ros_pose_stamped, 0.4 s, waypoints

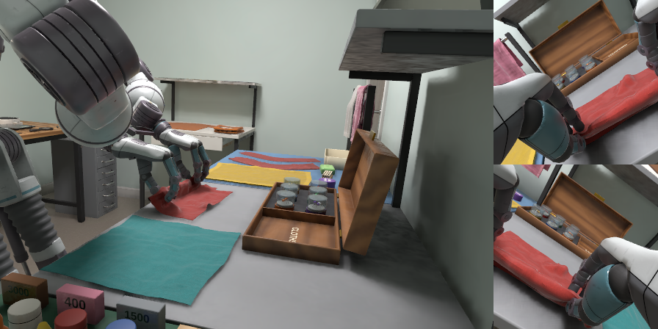R 415 -10 820, 33 -5 -94, 93 -13 33, 7, tips 22 45 153, 30 74 155, 6 71 154. L 452 175 818, 32 -8 -94, -92 22 -33, 8, tips 21 -43 153, 30 -71 156, 6 -73 155. Camera 648 -844 1096, -3 98 -22, 100 5 6
right_pose: {position: {x: 0.4153, y: -0.0098, z: 0.8196}, orientation: {x: 0.744, y: 0.647, z: 0.110, w: 0.126}}
right_gripper: {position: 0.0069}
right_thumb: {thumb_x: 0.0217, thumb_y: 0.0450, thumb_z: 0.1531}
right_index: {index_x: 0.0297, index_y: 0.0739, index_z: 0.1548}
right_middle: {middle_x: 0.0058, middle_y: 0.0708, middle_z: 0.1544}
left_pose: {position: {x: 0.4524, y: 0.1752, z: 0.8184}, orientation: {x: -0.608, y: 0.775, z: -0.134, w: 0.102}}
left_gripper: {position: 0.0084}
left_thumb: {thumb_x: 0.0211, thumb_y: -0.0434, thumb_z: 0.1533}
left_index: {index_x: 0.0300, index_y: -0.0710, index_z: 0.1560}
left_middle: {middle_x: 0.0056, middle_y: -0.0734, middle_z: 0.1550}

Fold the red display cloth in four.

right_pose: {position: {x: 0.3580, y: 0.0003, z: 0.8103}, orientation: {x: 0.755, y: 0.656, z: 0.001, w: -0.001}}
right_gripper: {position: 0.0498}
right_thumb: {thumb_x: 0.0217, thumb_y: 0.0219, thumb_z: 0.1532}
right_index: {index_x: 0.0296, index_y: 0.0933, index_z: 0.1550}
right_middle: {middle_x: 0.0059, middle_y: 0.0928, middle_z: 0.1549}
left_pose: {position: {x: 0.3960, y: 0.1862, z: 0.8099}, orientation: {x: -0.618, y: 0.786, z: -0.003, w: -0.001}}
left_gripper: {position: 0.0504}
left_thumb: {thumb_x: 0.0214, thumb_y: -0.0230, thumb_z: 0.1533}
left_index: {index_x: 0.0299, index_y: -0.0922, index_z: 0.1546}
left_middle: {middle_x: 0.0057, middle_y: -0.0933, middle_z: 0.1554}
